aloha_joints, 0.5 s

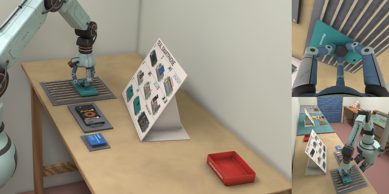R joints -39 40 84 -8 50 -47, 426 363 41, 0 0 -100, -1 100 0, 29, tips 0 -21 144, 21 12 146, -19 11 145. Torso joints 240. Base. Camera -189 -1517 907, 40 82 -42, 91 -41 7
[-0.680, 0.695, 1.459, -0.135, 0.869, -0.816, 0.20, 0.000, -0.021, 0.144, 0.021, 0.012, 0.146, -0.019, 0.011, 0.145, 0.240, 0.000, 0.000, 0.000]

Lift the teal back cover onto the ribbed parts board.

[-0.681, 0.711, 1.453, -0.134, 0.853, -0.815, 0.25, 0.000, -0.026, 0.145, 0.024, 0.014, 0.146, -0.023, 0.013, 0.146, 0.240, 0.000, 0.000, 0.000]
